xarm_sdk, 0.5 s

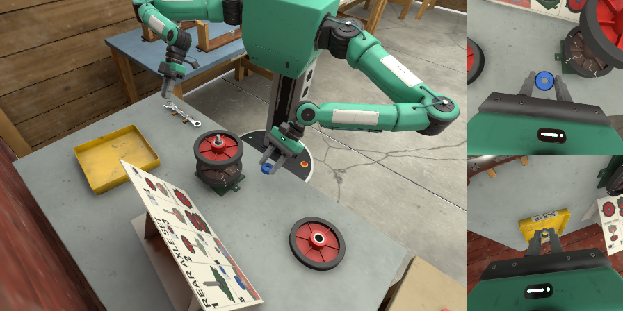R 550 -228 164, 62 10 -78, 12 97 23, 18. L 572 250 94, 61 -19 -77, -30 -95 0, 41. Base. Camera 1112 488 764, -56 -39 -73, -59 81 2
right.set_servo_cartesian([550.2, -227.9, 163.5, 163.7, 35.7, 163.0])
right.set_gripper_position(140)
left.set_servo_cartesian([571.5, 250.2, 94.5, 180.0, -39.5, -17.6])
left.set_gripper_position(313)
base.move(0.0, 0.0, 0.0)

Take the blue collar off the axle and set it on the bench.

right.set_servo_cartesian([550.0, -227.9, 163.5, 163.6, 35.7, 162.9])
right.set_gripper_position(1)
left.set_servo_cartesian([570.4, 249.9, 22.7, 179.9, -39.4, -17.6])
left.set_gripper_position(237)
base.move(0.0, 0.1, 0.0)
